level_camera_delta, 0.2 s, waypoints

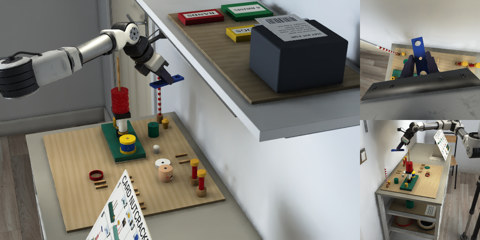R -46 767 1674, 50 78 38, 61 0 -80, 30. Base. Camera 1044, 0 48 88, 100 1 0

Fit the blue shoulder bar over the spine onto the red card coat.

R495488502500481500497 B500500500
